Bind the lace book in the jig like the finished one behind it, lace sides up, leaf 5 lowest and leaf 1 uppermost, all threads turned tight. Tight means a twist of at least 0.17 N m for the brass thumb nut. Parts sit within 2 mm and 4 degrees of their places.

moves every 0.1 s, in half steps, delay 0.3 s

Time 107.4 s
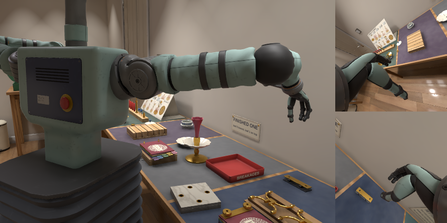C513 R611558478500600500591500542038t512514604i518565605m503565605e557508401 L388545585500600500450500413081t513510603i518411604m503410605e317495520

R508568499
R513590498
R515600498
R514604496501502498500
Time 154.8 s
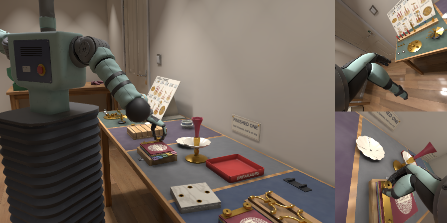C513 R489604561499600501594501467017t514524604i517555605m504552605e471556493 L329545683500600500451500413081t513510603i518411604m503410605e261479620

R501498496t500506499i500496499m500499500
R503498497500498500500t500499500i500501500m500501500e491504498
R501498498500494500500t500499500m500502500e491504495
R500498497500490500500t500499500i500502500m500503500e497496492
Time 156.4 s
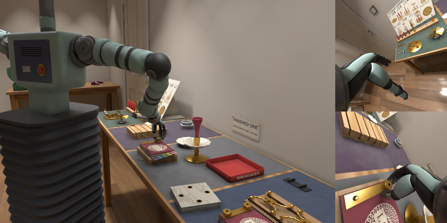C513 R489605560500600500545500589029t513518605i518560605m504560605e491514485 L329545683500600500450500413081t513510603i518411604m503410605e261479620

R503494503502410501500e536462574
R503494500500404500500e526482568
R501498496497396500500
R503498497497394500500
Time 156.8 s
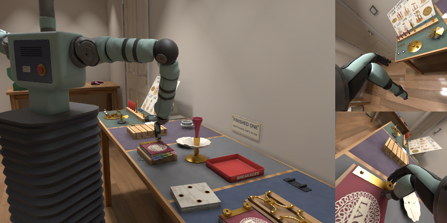C513 R489604561500600502474499596030t513518605i518560605m504561606e498502495 L329545683500600500451500413081t513510603i518411604m503410605e261479620

R501498498498394499500
R502498501498394499500
R500498503498394499500
R499496504498394499500
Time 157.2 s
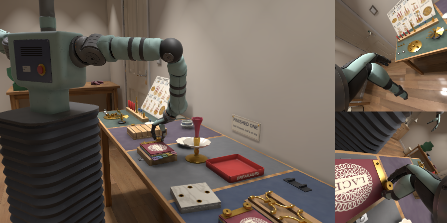C513 R489604560500600501413499550030t513518605i518560605m504561606e502501508 L330545683500600500450500413081t513510603i518411604m503410605e261478620

R499496504498392499500
R497498503498392499500
R497498503501394498500
R497496503501394498500
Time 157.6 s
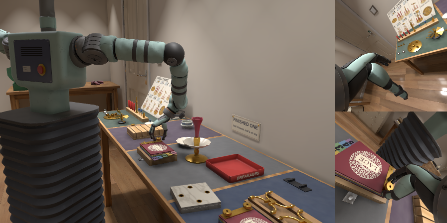C513 R489604560499600501404500471030t513518605i518560605m504561606e504505522 L330545683500600500450500413081t513510603i518411604m503410605e261479620

R499496502500392497500
R500498503500392497500e492484567
R497498503500394500500
R497498503500394500500t500501500
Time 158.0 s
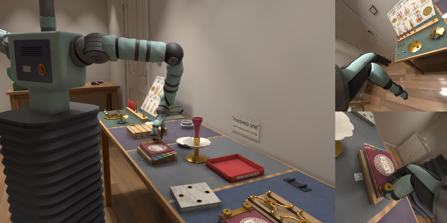C513 R489604560500600501455500411030t513518605i518560605m504561606e504505536 L330545683500600500451500413081t513510603i518411604m503410605e261479620

R499498502501394498500
R500498500501394498500
R498498499500414500500
R497498500500458500500
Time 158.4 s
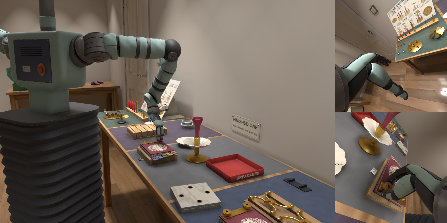C513 R489604560499600500534500406030t513518605i518560605m504561606e502501548 L329545683500600500450500413081t513510603i518411604m503410605e261478620

hold
R501498498501500498500
hold
R500498497500500500500
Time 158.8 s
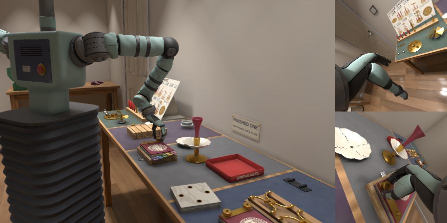C513 R489604560499600500575500434029t513519605i518560605m504561606e501498554 L329545683500600500450500413081t513510603i518411604m503410605e261478620

Rt500506500i500496500m500494500
R501496498
R503496500500502500500i500496500m500494500
R501498498500504500500t500500499i500495500m500495499
R500498497500506500500t500504499i500499500m500499499
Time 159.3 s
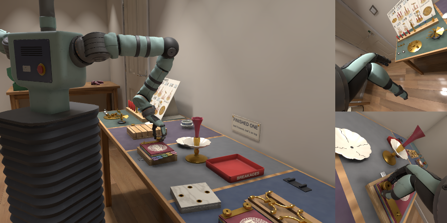C513 R489604560500600500575500434027t513519605i518559605m504560606e500498555 L329545683500600500450500413081t513510603i518411604m503410605e261478620

R500498497500506500500t501511497i500495499m500497499
R501498498500510500500t502519495i499491497m500496498
R501498498500516500500t502521493i499489496m500495498
R500498497500532500500m500495498
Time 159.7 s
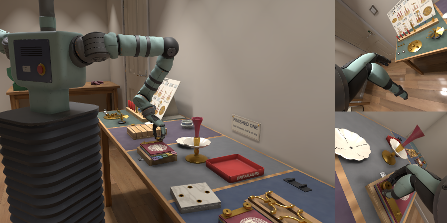C513 R489604561500600500573500432021t512521605i518555605m504553605e501498554 L329545683500600500450500413081t513510603i518411604m503410605e261478620

R500496497500556500500t503517495i500491497
R500496497500576500500t503518494i500490497
R501498496500592500500t503516495i500490497
R501498496500600500500t503518494i499489497
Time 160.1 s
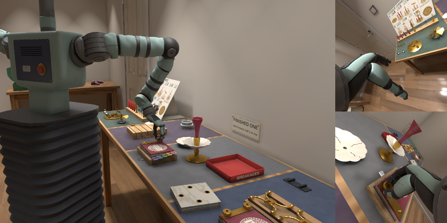C513 R489604561500600500563500422017t512524604i518555605m503553605e501499553 L329545683500600500450500413081t513510603i518411604m503410605e261478620

R500498497500602500500t504520494m500495498
R500498497500602500500
R501498496502602501500
R501498496502602501500t505519494i499489496
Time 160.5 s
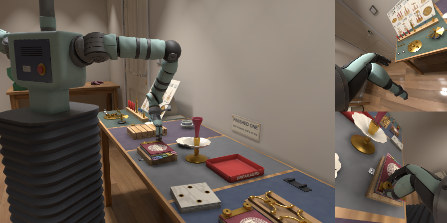C513 R489604561500600500501500400017t511523604i518554605m503552605e503502546 L329545683500600500450500413081t513510603i518411604m503410605e261478620

R501498496501604498500e503502442
R501498496501604498500
R501498496500602500500
R501498496500602500500
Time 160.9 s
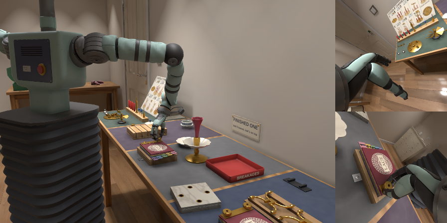C513 R489604561500600500431499428017t511524604i518555605m503552605e505505534 L330545683500600500450500413081t513510603i518411604m503410605e261478620

R501498496502602501500
R500498497503602500500
R498498496501604498500
R498498496500604500500
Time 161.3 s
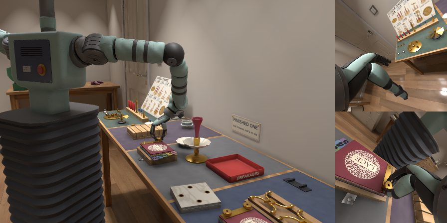C513 R489604561500600499400500498017t511524604i518555605m503552605e504505520 L329545683500600500450500413081t513510603i518411604m503410605e261479620

R500498497502602501500
R498496499503602500500
R498498499501600498500
R497498497498598499500
